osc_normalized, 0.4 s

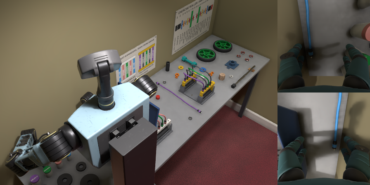R 504 -157 49, 4 5 -100, 100 5 4, 100, tips 19 -58 131, 19 58 131, -19 58 131, -19 -57 131. L 487 216 50, 0 -5 -100, -100 -4 0, 111, tips 19 64 131, 19 -64 131, -19 -63 131, -19 63 131. Base. Camera -593 441 1447, 53 -51 -68, -69 -72 0

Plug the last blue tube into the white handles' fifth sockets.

[0.006, 0.004, -0.148, -0.005, 0.023, -0.018, -0.78, 0.000, 0.000, 0.000, 0.000, 0.000, 0.000, 0.000, 0.000, 0.000, 0.000, 0.000, 0.000, 0.006, -0.005, -0.149, 0.006, 0.001, 0.000, -0.99, 0.000, 0.000, 0.000, 0.000, 0.000, 0.000, 0.000, 0.000, 0.000, 0.000, 0.000, 0.000, 0.000, 0.000, 0.000]
